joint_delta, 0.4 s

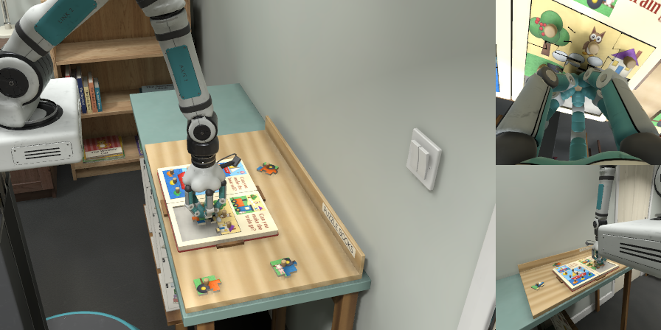R joints 13 39 127 1 14 110, 441 -84 60, 0 0 -100, -54 -84 0, 6, tips 0 -11 144, 10 -4 145, 7 9 144, -7 9 144, -11 -4 144. Torso joints 780. Base. Camera 228 -1215 911, 24 82 -53, 96 -27 1

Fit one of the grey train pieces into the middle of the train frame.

R501516494500490499494t500513491i480507485m489484487r513483485l520507485 B500500500
